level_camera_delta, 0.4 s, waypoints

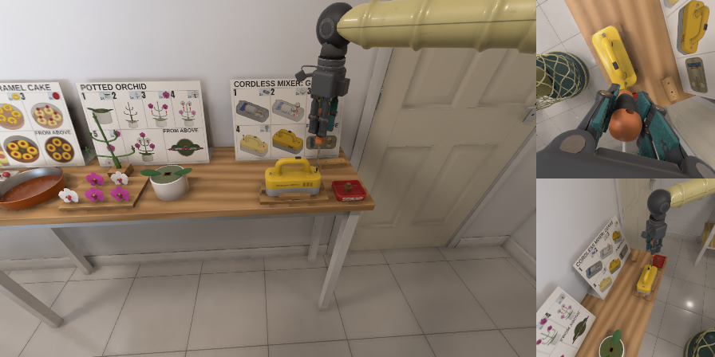R 149 277 599, 0 100 1, 61 -1 80, 30. Camera 515, 0 61 79, 100 0 0

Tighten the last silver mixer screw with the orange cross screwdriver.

R501506503500603502491
